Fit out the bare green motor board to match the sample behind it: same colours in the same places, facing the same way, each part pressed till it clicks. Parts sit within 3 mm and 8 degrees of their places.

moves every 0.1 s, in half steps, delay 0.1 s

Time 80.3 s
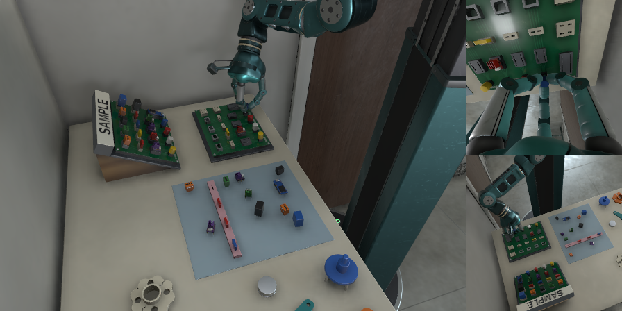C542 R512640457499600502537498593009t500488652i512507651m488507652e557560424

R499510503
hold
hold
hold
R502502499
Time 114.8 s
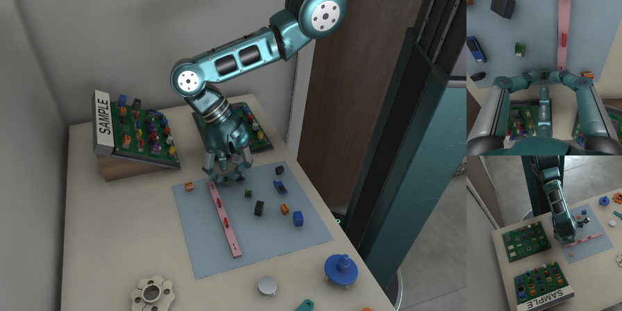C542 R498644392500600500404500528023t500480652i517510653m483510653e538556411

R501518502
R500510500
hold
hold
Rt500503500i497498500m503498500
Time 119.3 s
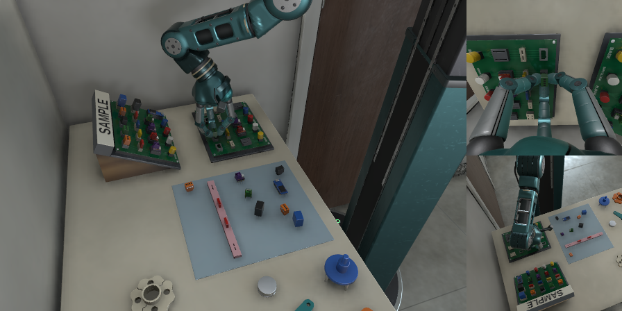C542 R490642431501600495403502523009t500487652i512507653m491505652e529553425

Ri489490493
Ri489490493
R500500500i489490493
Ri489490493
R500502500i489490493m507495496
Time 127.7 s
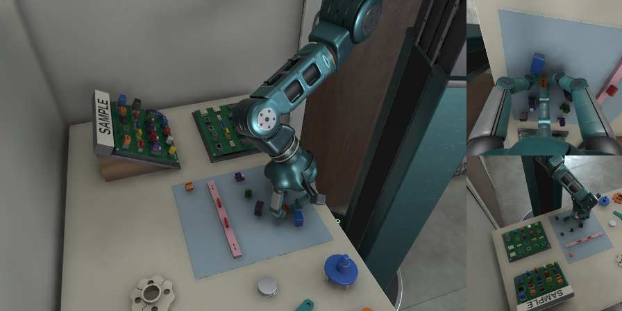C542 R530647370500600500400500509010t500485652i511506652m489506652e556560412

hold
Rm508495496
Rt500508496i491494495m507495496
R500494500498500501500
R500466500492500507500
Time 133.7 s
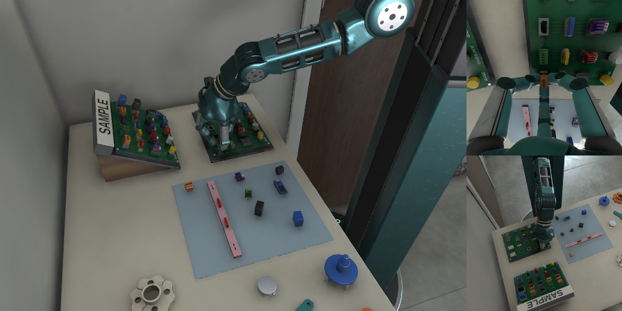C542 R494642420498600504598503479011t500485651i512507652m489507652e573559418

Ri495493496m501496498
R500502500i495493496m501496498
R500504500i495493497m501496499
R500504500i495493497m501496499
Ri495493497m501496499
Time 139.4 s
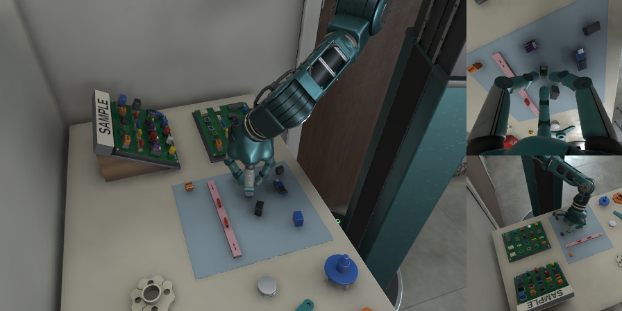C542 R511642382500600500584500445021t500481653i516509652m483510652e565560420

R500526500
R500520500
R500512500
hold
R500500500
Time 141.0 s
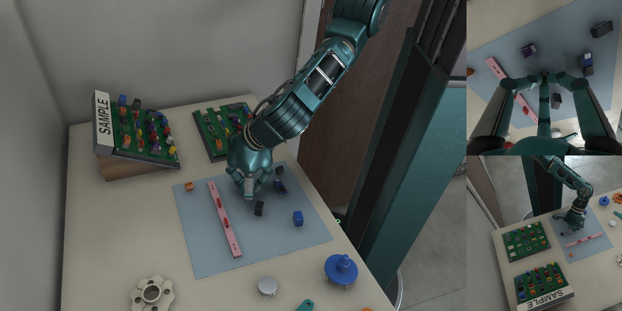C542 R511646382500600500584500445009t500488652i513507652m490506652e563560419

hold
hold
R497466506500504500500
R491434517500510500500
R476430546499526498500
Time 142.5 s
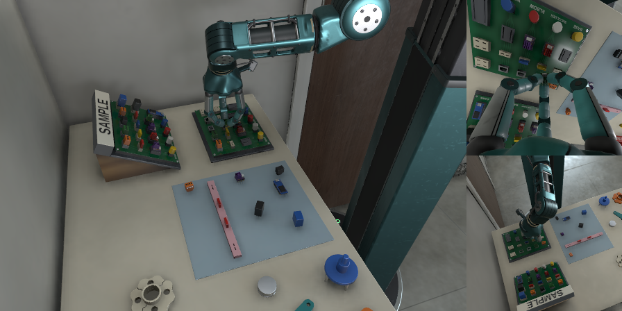C542 R498633436504600498504498400008t500488652i512507653m490506651e560560417

R514506605505546497500
R514516577503534498500
R508526551503522498500
R504522523
R500512509503504501500
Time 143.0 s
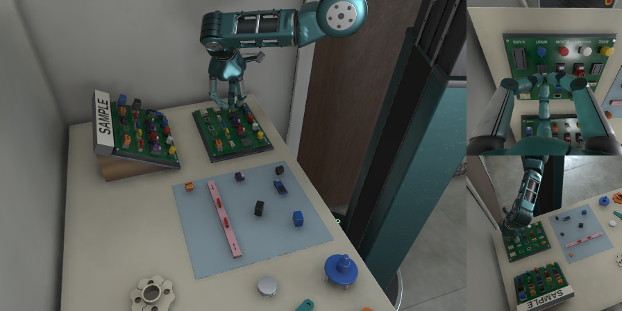C542 R500637454506600499477500403008t500488652i512507653m490506651e554560420

Rt500507497i490496495m504499498
Ri490496495m504499498
Ri490496495m504499498
Rt500507496i490496495m505498498
Ri490496495m505498498
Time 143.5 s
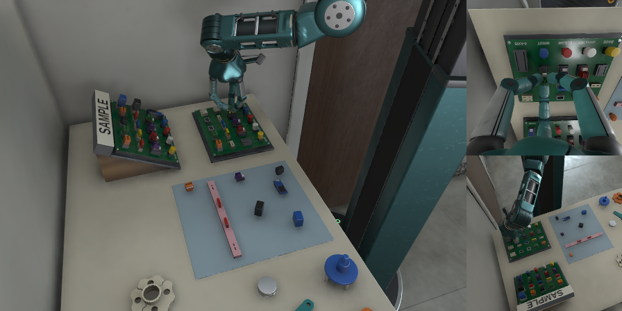C542 R500637454505600500477501403009t500488653i513507653m490506652e554560420

R500508500499498498500i490496495m505498498
R503514501497496499500i490496495m505498498
R503514501497496499500i490496495m505498498
R501512502i490496495m505498498
R498510501i490496495m505498498
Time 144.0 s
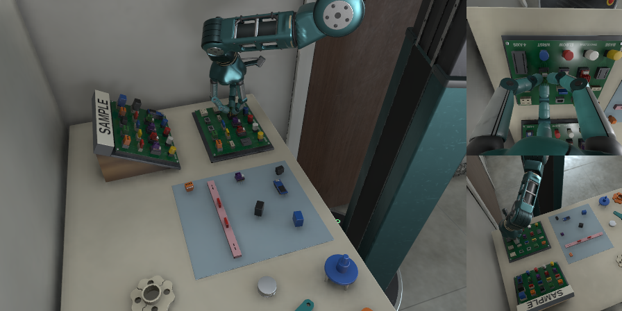C542 R501640454506600498479499402009t500488652i512507653m490506652e553560420

R500508500i490496495m505498498
R500504500i490497495m505498498
R500502500i490497495m505498498
Ri490497495m505498498
Ri490497495m505498498
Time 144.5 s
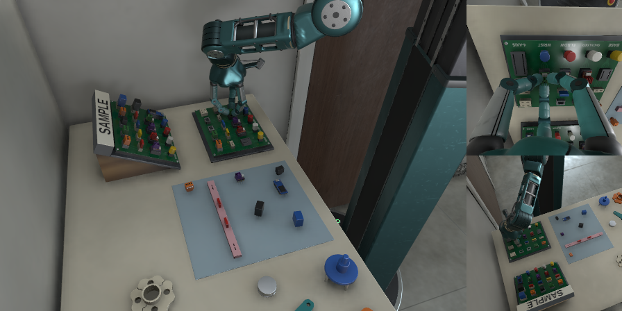C542 R501641454506600498479500402009t500488652i512507653m490506652e553560420

Ri490497495m505498497
R500502500i489497495m505498497
R500504500i489497495m505498497
Ri489497495m505498498
Ri489497495m505498498
Ri489497495m505498498
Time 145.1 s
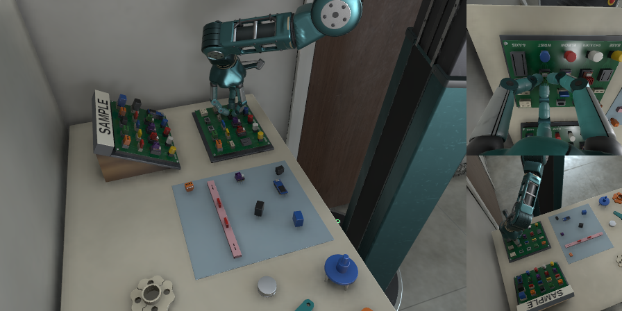C542 R501642454506600498479500402009t500488652i512507652m490506652e552560420

Ri489497495m505498498
Rt500506497i492498496m504499498
Rt500502499i497499499m501500499
Rt500499500i501500500m499500500
Rt500499500i501501500m499501500
Rt500498500i502501500m498501500
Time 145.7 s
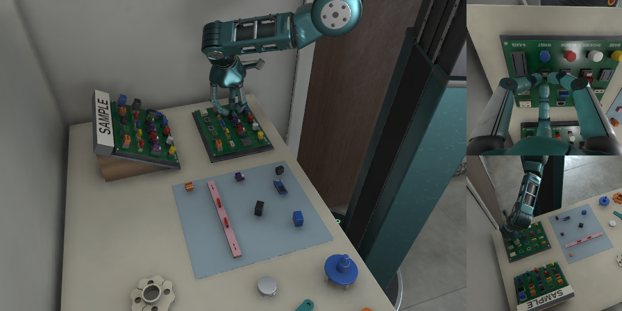C542 R501642454506600498479500402012t500486652i514508653m489506652e552560420

Rt500498500i502501500m498501500
Rt500496500i503502500m497502500
Ri502501500m497502500
hold
Rt500499500m498501501
R500498500i499500500
R502490499
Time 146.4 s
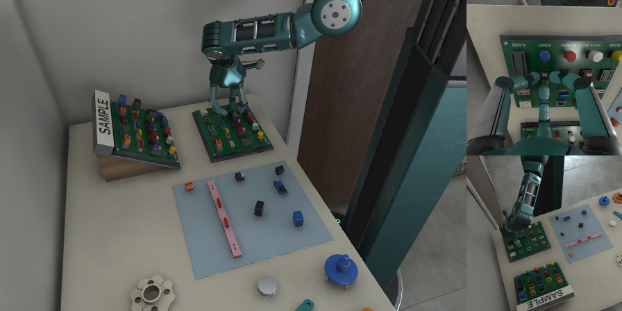C542 R501642454506600498479500402020t500482652i517510653m485509652e552560420

R502482499t500503500i497498500m503499500
R501480497t500505500i495497500m505497500
R502482499t500505500i495497500
R502488499501500502500t500505500i495497500m505497500
R501496502500500504500t500505500i495497499m505497499
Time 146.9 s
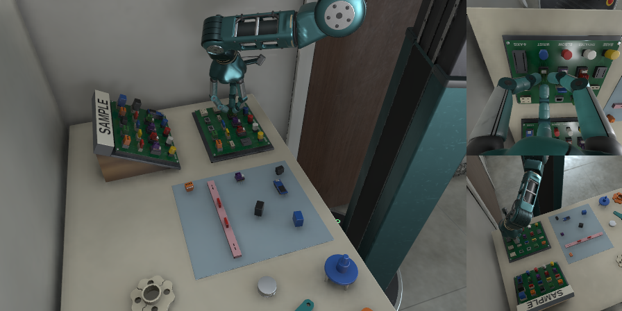C542 R501638454506600498479500402010t500487652i512507653m488507653e555560419

R503500501501500506500t500505500i495497499m505497499
Rt500505500i495497500m505497500
R503500501503500505500t500505500i496498500m504498500
R503502501503500505500t500504498i495497497m505497497
R502506499t500506497i494496496m506496496
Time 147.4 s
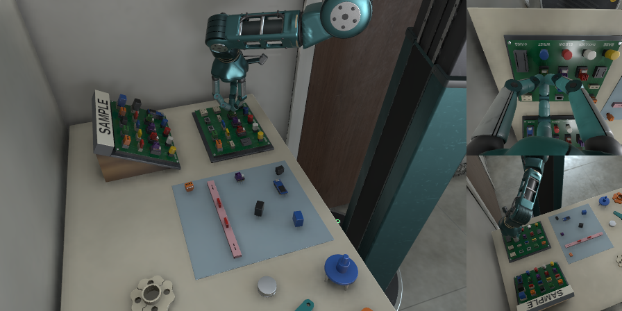C542 R501638454501600500479500402000t500492654i507504654m493504654e558560419

R500510500m507496496
R500514500
R500516500
R500520500
R501520502
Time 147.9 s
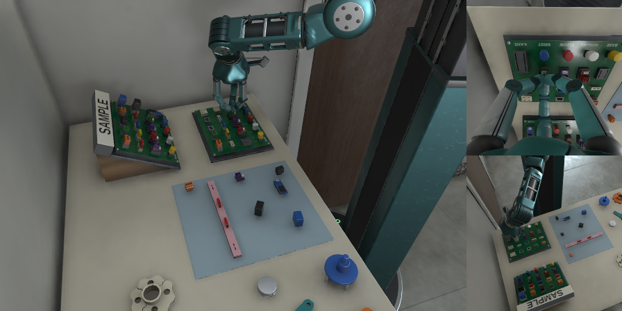C542 R501639454500600501479501402000t500493653i507504652m494504652e557560419

hold
Rt500505498m505497498
hold
hold
R499496487t500503498i496498498m503498498
R497476470499502498500t500497499i502501500m497502500
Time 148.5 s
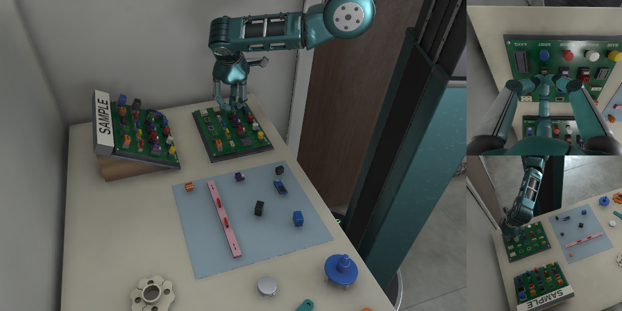C542 R501638453500600500479500402000t500491654i507504652m493504653e558560418

R488470438t500491499i508504500m491505500
R486480411500502500500t500489500i509505500m490506500
R491494395500500500500
R493498391
R496500392497496499500
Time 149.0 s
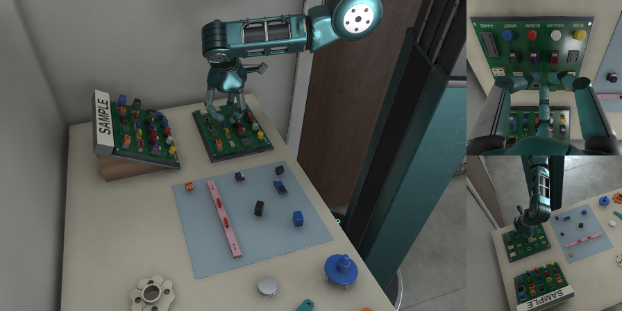C542 R499634432500600501478501402021t500481653i516509652m483510652e559560417

R501500393497494499500m501500500
R509502394497492499500
R516502394497492499500
R521500399497492499500
R521502408497494499500
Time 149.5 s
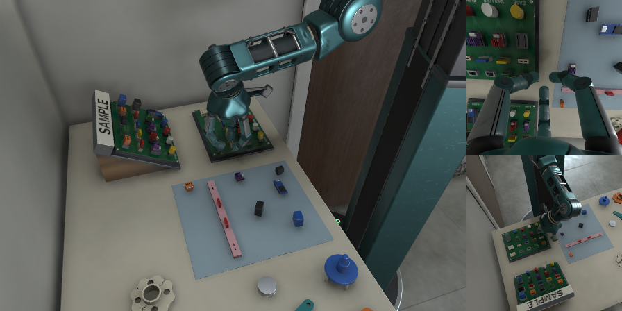C542 R501634405500600501485501401021t500481653i516509652m484509652e557560415

R518510430497496499500
R512516452
R507514475
R502510492
hold
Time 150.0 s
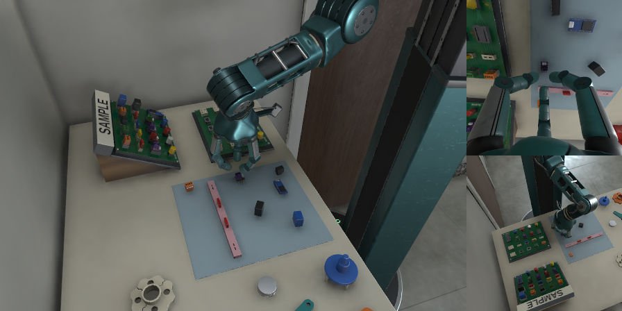C542 R504637394500600500486500401021t500481653i516509652m484509652e554560412

hold
hold
R505516501
R511532503500502500500
R511536503
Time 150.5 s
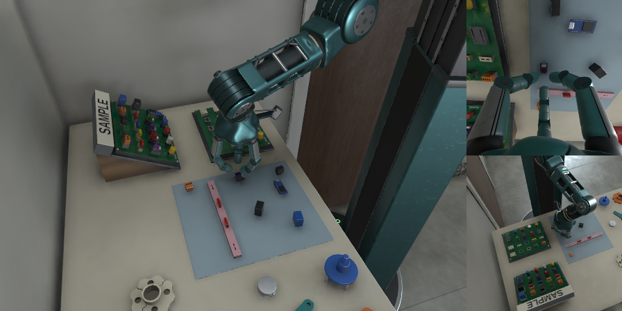C542 R506641395500600500485500401021t500481653i516509652m484509652e554560412

R503530501
R500524500
R500520500
hold
R500504500
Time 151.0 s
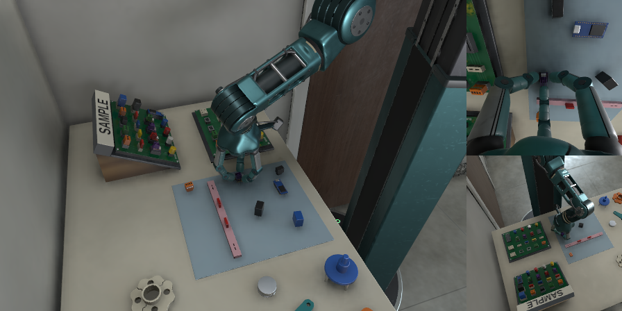C542 R506646395500600500485500401021t500481653i516509652m484509652e552559411

hold
Rt500506500i496498500m504498500
hold
Rt500506500i496498500m504498500
Rt500506500i496497500m504497500
Rt500501500i499500500m501500500
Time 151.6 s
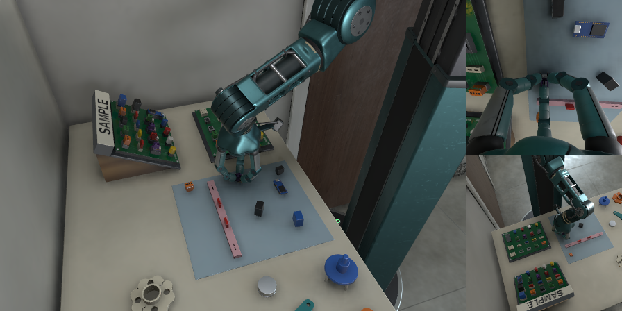C542 R506646395500600500485500401012t500487653i513507653m487507653e552559410

Rt500504497i495497497m505497497
Rt500507495i491495494m509495494
Rt500510495i488493493m511494493
Rt500509496i489494494m510494494
Rm509495495
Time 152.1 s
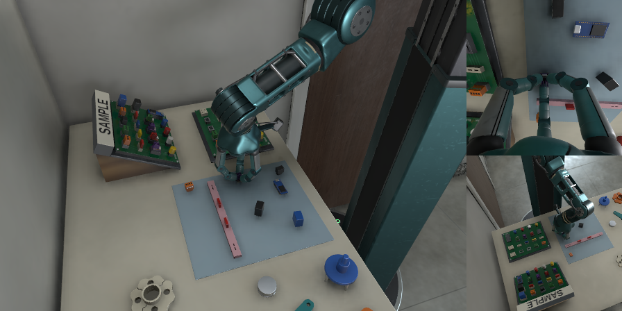C542 R506646395500600500485500401009t500488652i512507652m489506651e552559411

hold
hold
R501474506
R502448515
R505440541499502498500
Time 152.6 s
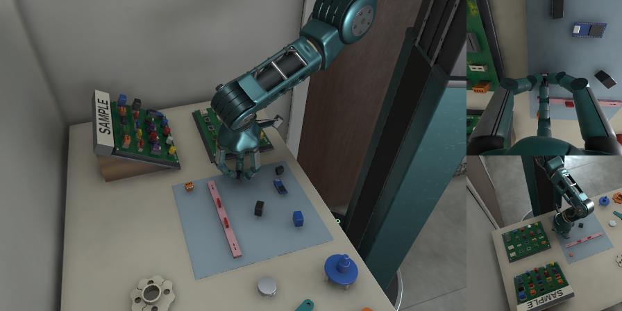C542 R506641396500600500485500401009t500488652i512507652m489506651e555560412

R505452566500502496500
R510472586501504495500
R510488594501506495500
R509498589501508495500
R509502580502510496500
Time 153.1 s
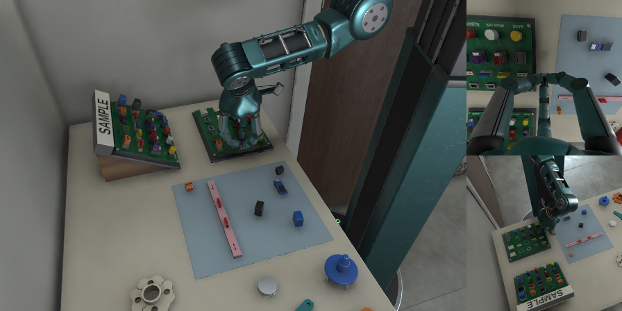C542 R508634416505600499481500402009t500488652i512507652m489506651e563560418

R508510558501508497500
R506516538
R503516517
R501510506
hold
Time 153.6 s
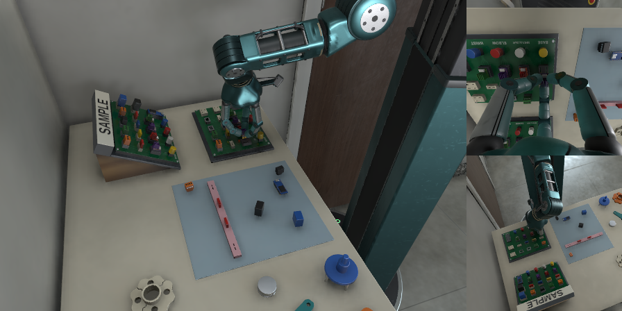C542 R509637425506600499478500402009t500488652i512507652m489506651e564560417

hold
hold
R504508502
R506514503499498498500
R506516503
R501512502
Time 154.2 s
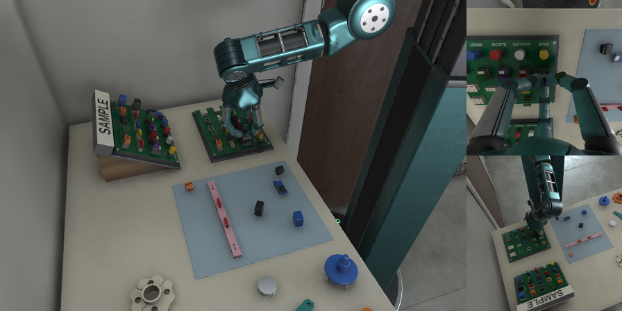C542 R510639425506600499479500402009t500488652i512507652m489506651e564560417

R500510500
R500508500
hold
R500502500
hold
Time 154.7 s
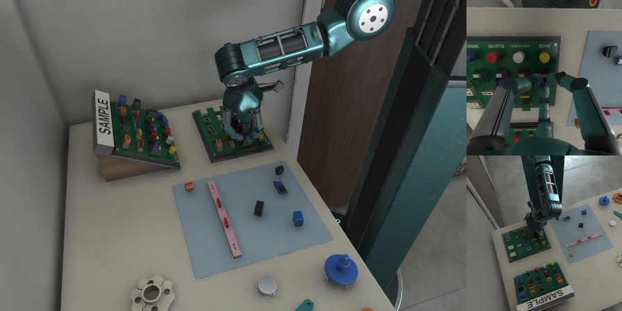C542 R510641426506600499479500402009t500488652i512507652m489506651e564560417

Ri489493494m509496496
hold
R500502500
hold
R500502500
hold
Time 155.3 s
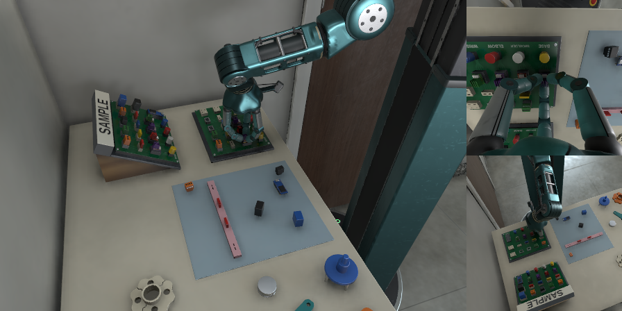C542 R510642426506600499479500402009t500488652i512507652m489506652e564560417

Ri489492494
Ri489492494
Rt500506497i492494495m507497497
Rt500502499i497498498m502499499
Rt500499500i501500500m499500500
Rt500499500i501501500
Rt500498500i502501500m499501500
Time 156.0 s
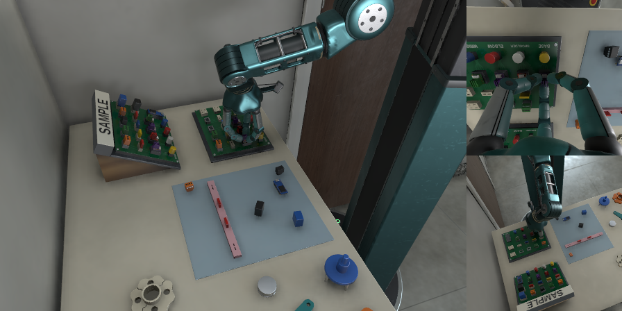C542 R510642426506600499479500402013t500486653i513508652m488507652e564560417

Rt500498500i502501500m498501500
Rt500497500i502501500m497502500
Rt500497500
hold
hold
R500498500
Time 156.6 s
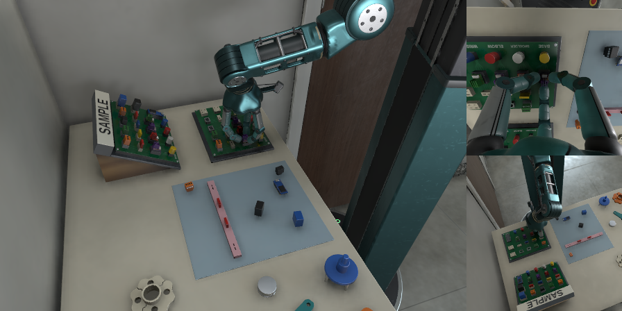C542 R510642426506600499479500402019t500482653i516509652m484509652e564560417

R499490498
R499482498t500503500i498499500m502499500
R499480498t500505500i496497500m504498500
R500482500t500505500
R502490499501500502500t500505500i495497500m504498500
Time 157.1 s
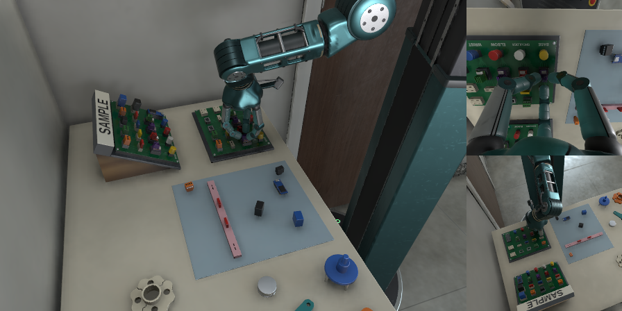C542 R510638425506600499479500402012t500486653i513507653m487507652e565560418

R501496502500500504500t500505500i495497500m504498500
R503500501501498506500t500505500i495497500m504498500
R503500501501500506500t500505500i495497500m504497500
R503500501501500506500t500505500i495497500m505497500
R503500501501500506500m505497500
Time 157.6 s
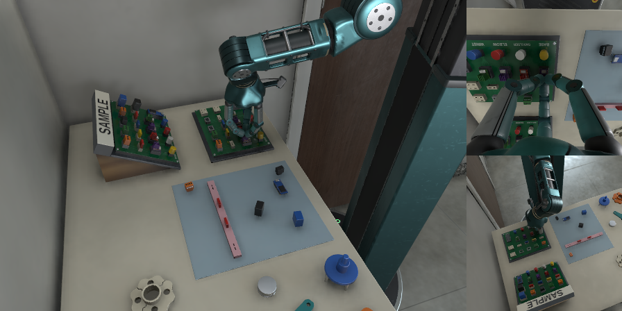C542 R510638425502600500479500402001t500492653i507504654m492505653e568560418

R500506500t500504498i495497497m504498498
R500510500t500506497i493496496m505497497
R500514500m505497497
R502516499t500507497i492495496m506496497
R503518501t500511494i486492492m512493493
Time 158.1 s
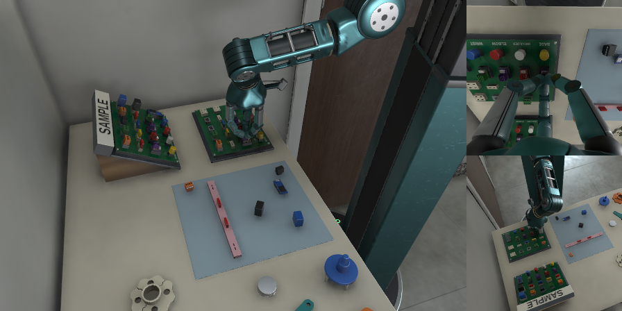C542 R510639425499600500479500402000t500493653i507504654m493504653e568560418

R501520502t500521488i474485481m524486483
Rt500530479i464479467m533481470
Ri463479466m533481470
hold
hold
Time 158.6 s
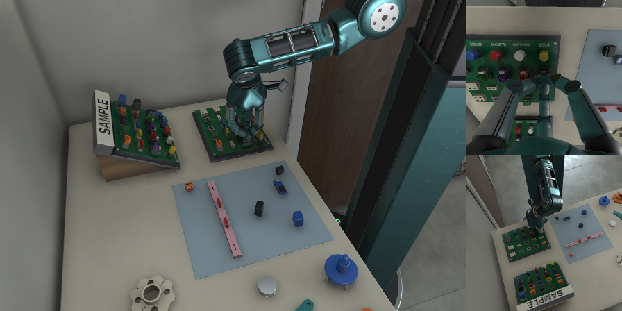C542 R511639425500600500479500402000t500494653i507504653m495503651e568560418

R510496485t500527481i467481470m529484474
R522478467t500512490i482490485m514492488
R541474435497498499500t500494497i504502497m495503498
R557484415500492500500t500487500i511507500m488507501
R565496408500486500500
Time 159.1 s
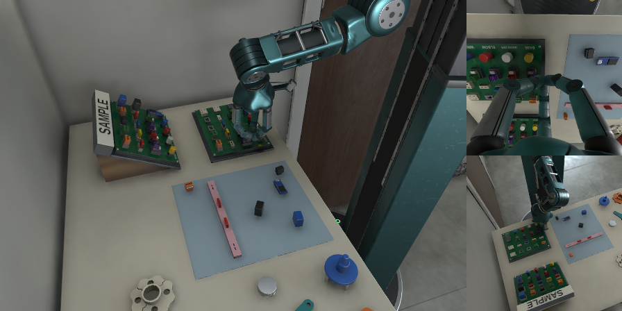C542 R518635414500600501481501402005t500488651i509505651m491505650e573559422

R560502415499482498500
R546510435497482499500
R532516454497486499500t500499500
R517516477498492497500
R506510490
